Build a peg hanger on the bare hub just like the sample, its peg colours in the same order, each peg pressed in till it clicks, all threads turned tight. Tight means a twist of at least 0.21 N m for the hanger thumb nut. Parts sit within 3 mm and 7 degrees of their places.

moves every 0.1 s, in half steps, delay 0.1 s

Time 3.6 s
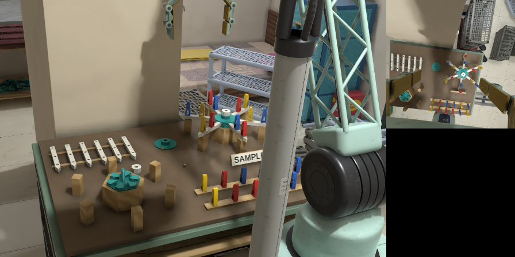C527 R506601612500600500592500539176e552476511

hold
B500502500
B500506500
B500512500
B500518500
B500524500
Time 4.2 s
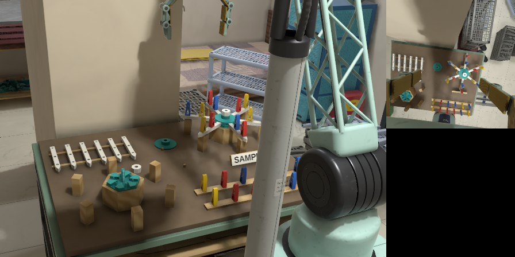C527 R503601610500600500592500539176e549476510

B500530500
B500536500
B500541500
B500546500
B500550500
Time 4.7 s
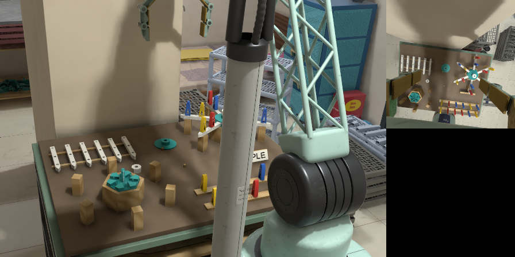C527 R486601603500600500592500539176e533476503

B500554500
B500557500
B500561500
B500564501
B500566501
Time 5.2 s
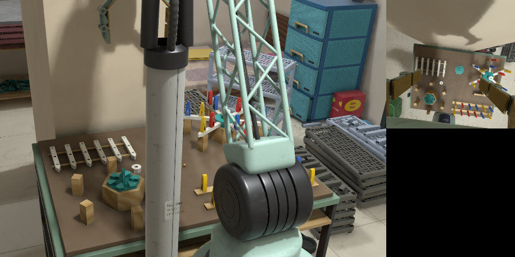C527 R457601591500600500592500539176e506476491

B500567500
B500569500
B500569500
B500570500
B500569500
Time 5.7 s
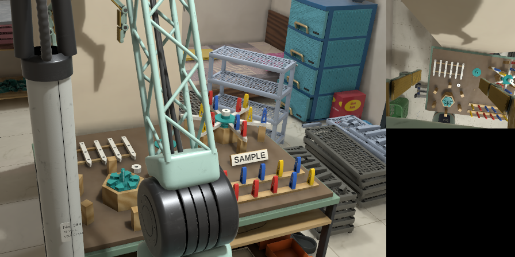C527 R422601577500600500592500539176e472476477

B500568500
B500567500
B500565500
B500562500
B500558500
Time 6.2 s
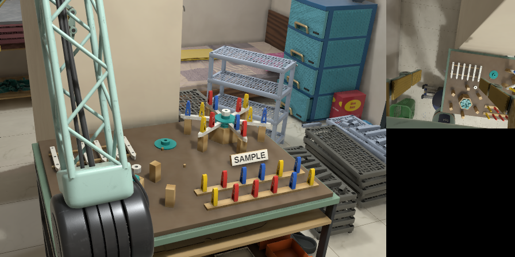C527 R389601562500600500592500539176e438476462

B500555500
B500551501
B500547501
B500543500
B500538500
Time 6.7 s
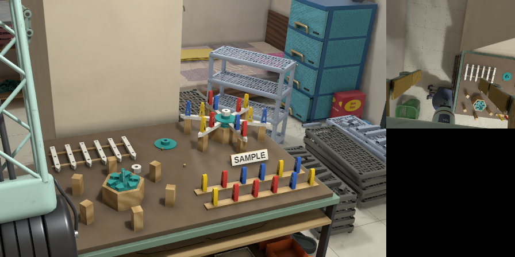C527 R363601551500600500592500539176e411476451

B500532500
B500526500
B500520500
B500515500
B500509500
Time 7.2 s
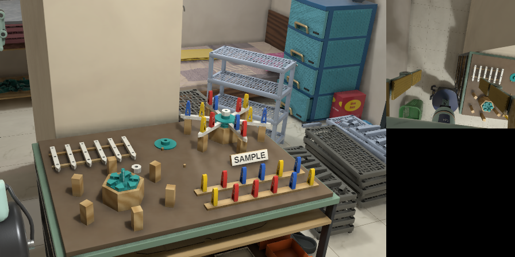C527 R348601545500600500592500539176e394476444

hold
hold
hold
hold
R516504502
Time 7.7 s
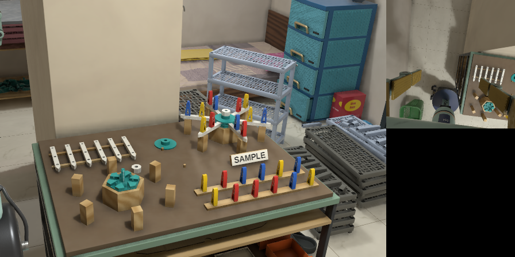C527 R348601545500600500592500539176e394476444

R536510506
R563516510
R583520515
R599524517
R604528518
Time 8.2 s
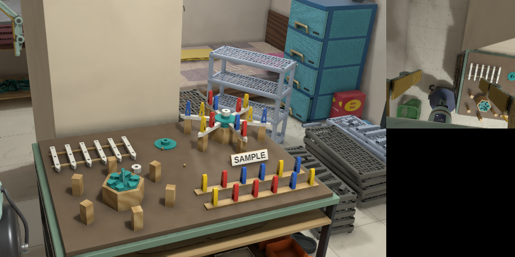C527 R363605547499600500592501539176e399476444

R610528519
R611528517
R610528519
R606528518
R593524516
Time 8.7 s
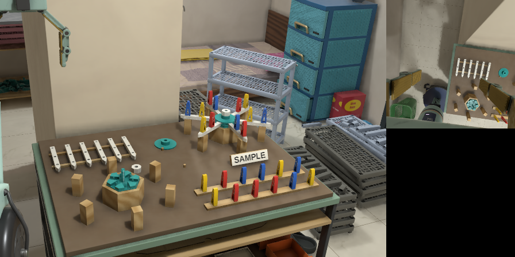C527 R392613553498600499592502539176e410476448

R575518512
R551514508
R532510505
R516504504
R508502503
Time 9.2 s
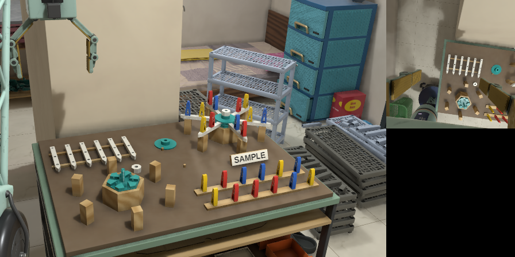C527 R408617555499600500592501539176e417477451

R504502501
hold
hold
hold
R499518504500500500460
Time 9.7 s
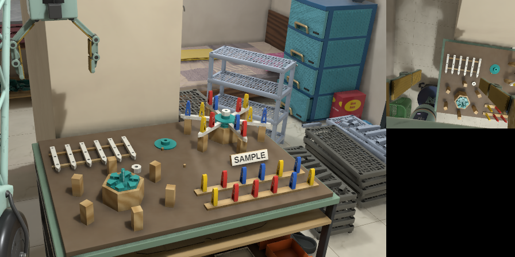C527 R409617555500600500592500539176e417477452

R501540508500500500460
R502572512500500500460
R502592514500500500460
R503610519502502500460
R503616521502502500460
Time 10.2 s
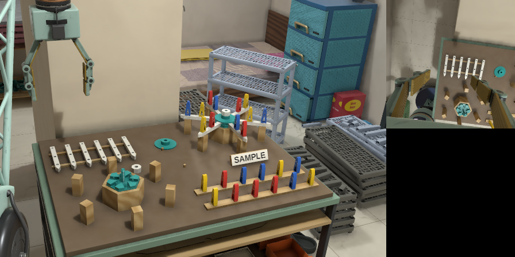C527 R409638559500600499592500539118e416484464

R505616521502500500460
R505616521502500498460
R503606517504500499460
R502588514504500501460
R503560509504500501469
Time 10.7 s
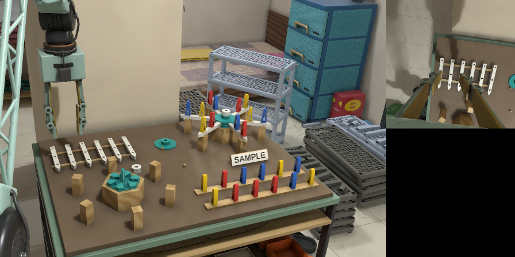C527 R410665563500600498592500539054e416495480

R501538504
R500518502
R502512502
hold
hold
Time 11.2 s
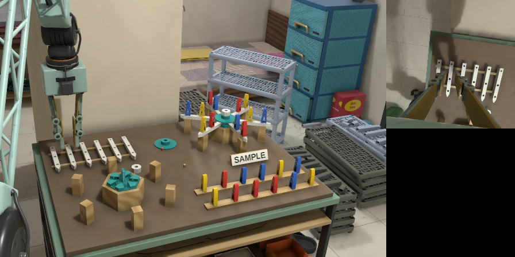C527 R410673565500600500592500539030e415500486

hold
R498516500
R498532500
R498534500
R500524498
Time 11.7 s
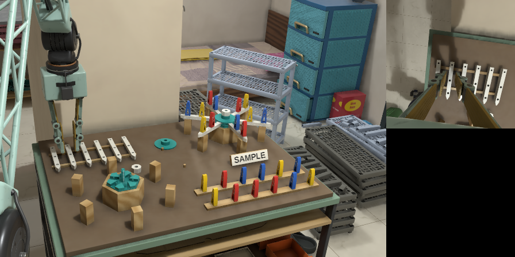C527 R410678565500600500592500539030e415503489

R500516500
R500512500500500500470
hold
hold
hold
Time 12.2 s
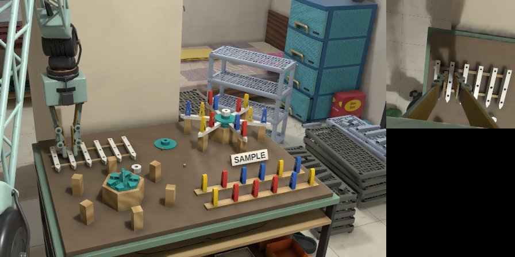C527 R410681564500600500592500539014e415504491

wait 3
R500496500
R500490500
R502478498
R507468493
R523460471
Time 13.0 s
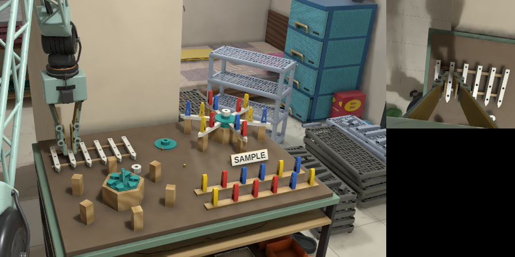C527 R410678564500600500592500539013e415503489

R540456450
R558456428
R565462417
R570464412
R572464412
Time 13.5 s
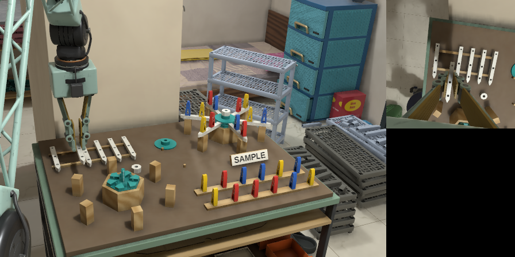C527 R422667550499600502592500539013e423490474

R573464410
R573464410
R573468408
R573472408
R573478408
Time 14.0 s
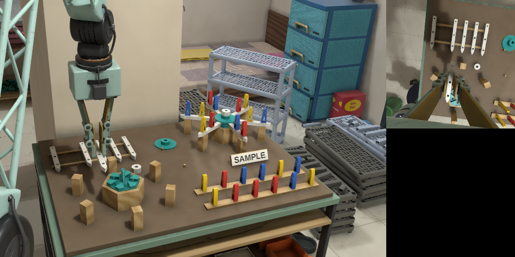C527 R442657526499600502592500539013e433478454

R573484408
R573494410
R568502415
R551522435
R532542460
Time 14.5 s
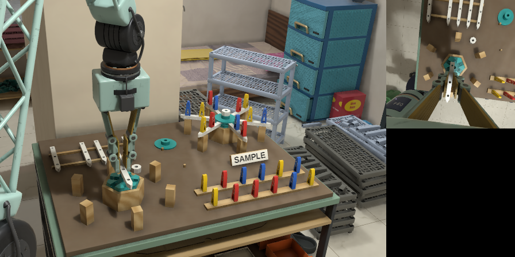C527 R461654502498600502592501539013e442472437

R515546484
R503534494
R498520502
R500512502
hold
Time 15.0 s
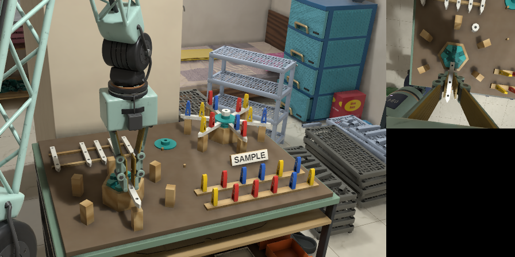C527 R465663496500600500592500539013e446475443

hold
hold
R500502500
R500506500
R502510500
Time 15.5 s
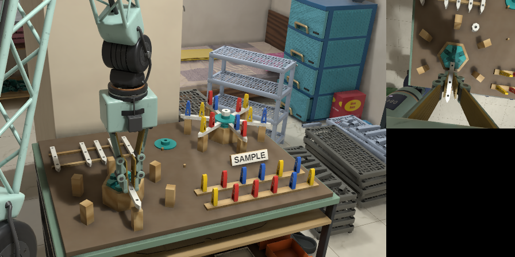C527 R465664496500600500592500539013e446475444

R502512500
R500510500502502500500
R498510500502506500500
R496510499500506500500
R498510500500504500500
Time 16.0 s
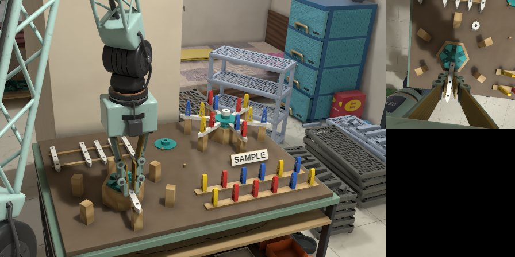C527 R465667496500600500593500537013e447477447

R500506500
hold
hold
R500502500500500500516
hold
hold
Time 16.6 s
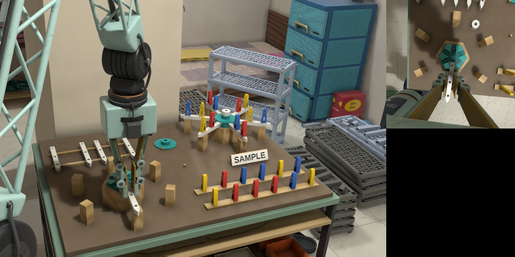C527 R465668496500600500594500535014e448477448

hold
hold
hold
R500490500
R500472500
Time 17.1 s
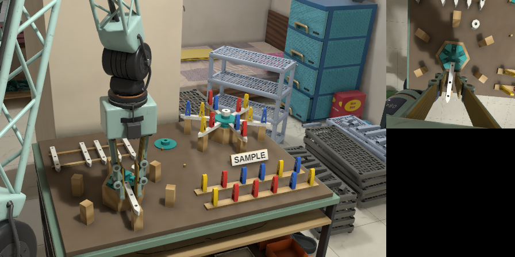C527 R465668496500600500594500535029e448477448

R494452513
R482438538
R470446566
R459470593500498500500
R455496610
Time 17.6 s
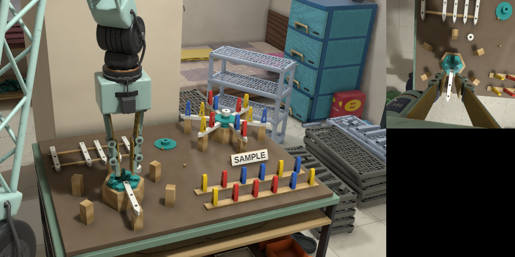C527 R461655506501600500594499535029e442473441

R452510616500498502500
R450520614502498502500
R450528614504496503500
R450530612
R452532612
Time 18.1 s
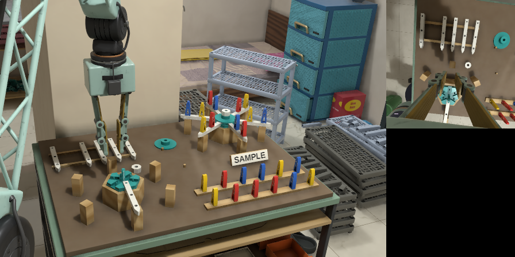C527 R447659536501600498593500537029e436482461

R453534610504498503500
R452534612
R454534604
R460530591506498501500
R469528570
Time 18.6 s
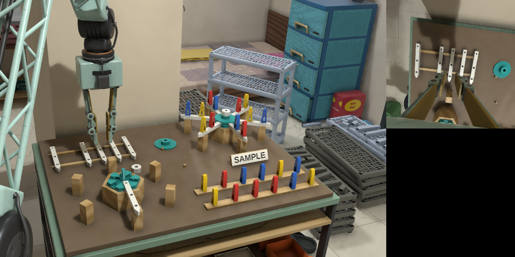C527 R435667565501600497593500538029e430497483

R481526544
R490520523
R495514509
R498508502
hold
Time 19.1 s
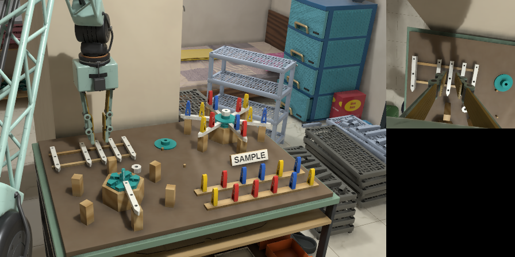C527 R431673573501600499592500539029e427504491

hold
hold
R500516500
R500532500
R500536502
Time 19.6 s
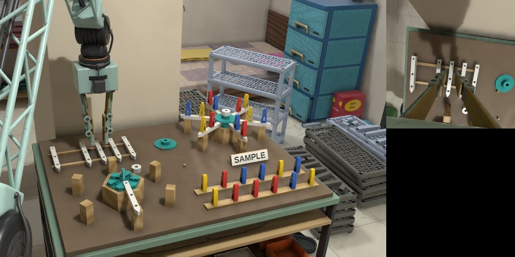C527 R431676573500600500592500539029e428506492

R500526502
R500516500
R500510500500500500470
hold
hold
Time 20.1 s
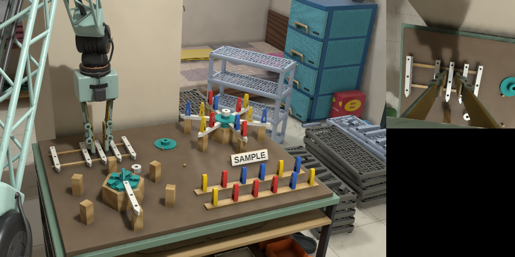C527 R431680573500600500592500539024e428508495

hold
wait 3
R500496500
R500490500
R500478500
R500466500
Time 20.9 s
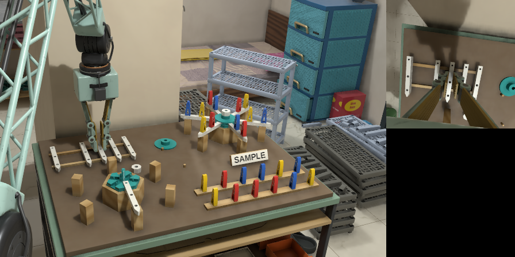C527 R431679573500600500592500539013e428507494

R501442496
R502428490500502500500
R508434463500514500500
R517458432498528502500
R523474404498538502500
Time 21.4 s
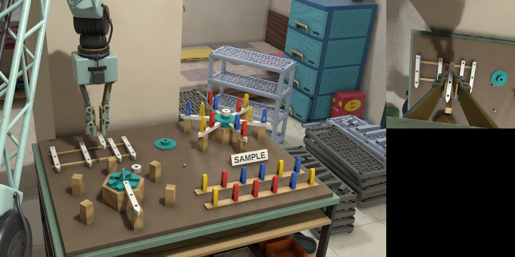C527 R432664568500600501595499532013e428495481

R527480389498544502500
R528484383496546499500
R529484381494546499500
R526486383494546499500
R529486381494546501500
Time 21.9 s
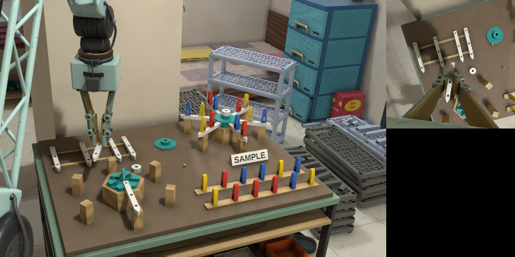C527 R440659538500600503600500490013e432481459

R528484383494546501500
R528484383494546499500
R525486389494544499500
R524494398494542499500
R518516426494530499500
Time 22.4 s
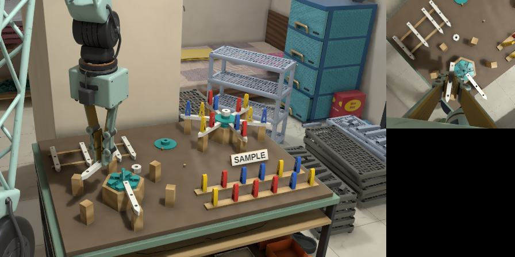C527 R446655510499600503589502454013e435473442

R511538453494518499500
R505544481
R501534494496502499500
R500522500
R500510500
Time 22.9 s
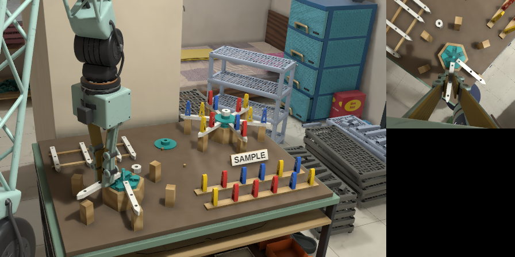C527 R449662498500600500580500440013e437474444

R500504500
hold
hold
hold
hold
R500504500
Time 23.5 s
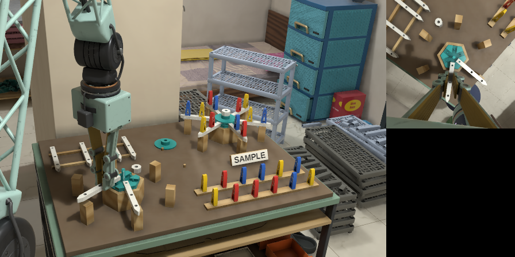C527 R449664498500600500580500440013e438475445

R500508500
R500510500
R500510500500502500500
R498510500500504500500
R498510502500506500500
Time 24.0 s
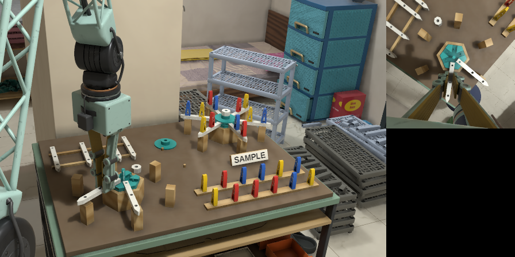C527 R449666498500600500579500439013e438476447

R498508502500506500500
R500508502
hold
hold
hold
R500502500500500498516
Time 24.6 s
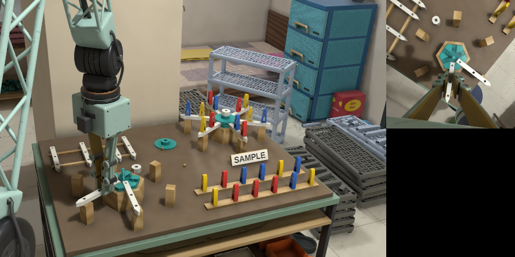C527 R449668499500600500577500437013e438477450

hold
hold
hold
hold
hold
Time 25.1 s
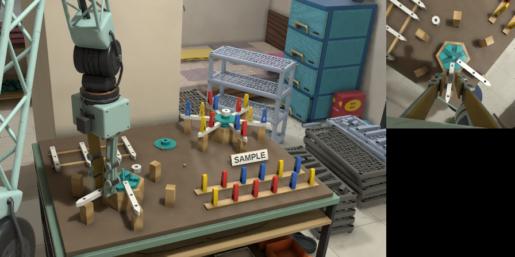C527 R449668499500600500577500437029e438477450

R500490500
R500474500
R496464512500496500500
R487464532500486502500
R477476559500474502500
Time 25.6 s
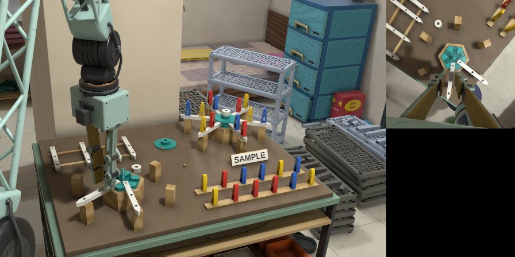C527 R448662501500600500579500439029e437475445

R467494584500464500500
R460510599500456500500
R457516607500452500500
R457514609502452502500
R457514609504452503500
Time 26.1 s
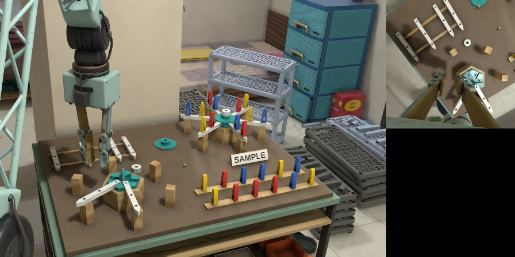C527 R439662525501600499596499472029e432480457

R457516609504452503500
R457518609504454503500
R457520607504454503500
R458522603506454503500
R464522592506460501500
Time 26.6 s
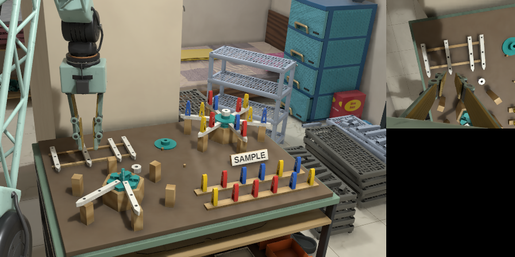C527 R427666553501600498599500516029e425492476

R470522574506468501500
R478520553506476503500
R489520533504486503500
R496518516504492501500
R497512506
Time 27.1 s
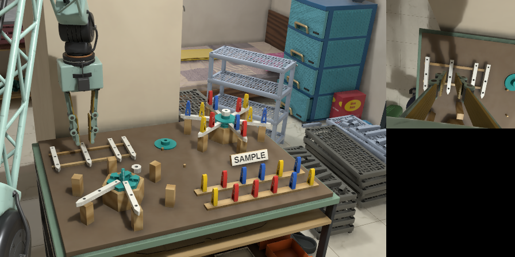C527 R421672569501600498592500538029e422502488

R498506502
hold
hold
hold
R500516498
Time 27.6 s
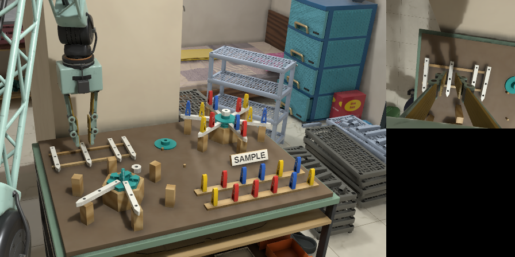C527 R420673569501600500592500539029e421502489

R500532498
R500536500
R500526500
R500516498
R500510498502500500470
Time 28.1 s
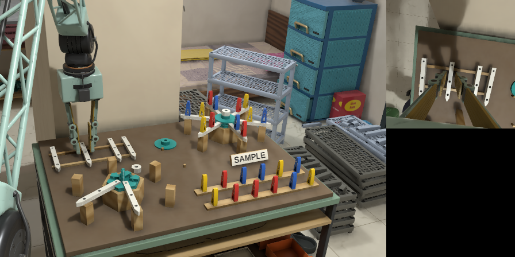C527 R421680569500600500592500539029e421505492

hold
hold
hold
hold
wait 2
R500496500
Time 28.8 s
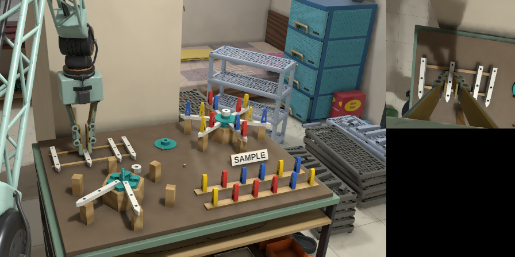C527 R421680569500600500592500539013e421506492

R500490500
R500476498500502500500
R503466494498508500500
R510462477498526502500
R517466458498546502500
